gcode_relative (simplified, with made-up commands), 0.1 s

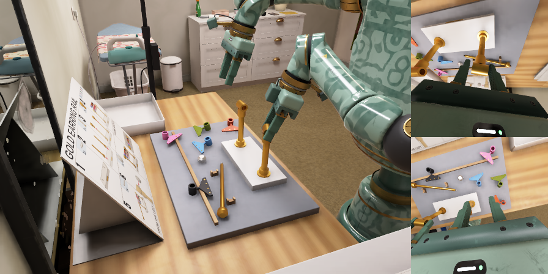R 396 -316 1085, 30 -7 -95, -5 -100 5, 41. L 371 -108 1011, 33 -15 -93, 41 91 0, 41. Base. Camera 732 465 1387, -28 -81 -51, -94 34 -2

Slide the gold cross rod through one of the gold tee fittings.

T2 G91 G1 X-3.2 Y1.6 Z10.0
